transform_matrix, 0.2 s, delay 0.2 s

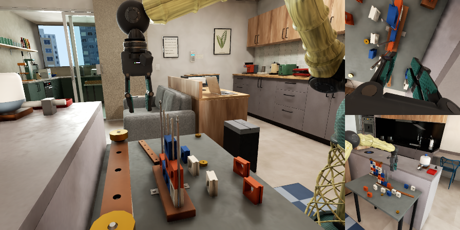R 910 -411 245, -1 0 -100, 94 -35 0, 38. Base. Camera 1145 106 350, -55 -80 -24, -82 57 -3
matrix: 0.348 0.937 -0.005 0.910 0.937 -0.348 -0.004 -0.411 -0.006 -0.004 -1.000 0.245; gripper: 0.038
base: 0.000 0.000 0.000

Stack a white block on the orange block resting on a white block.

matrix: 0.348 0.938 0.006 0.915 0.938 -0.348 0.005 -0.515 0.007 0.004 -1.000 0.187; gripper: 0.032
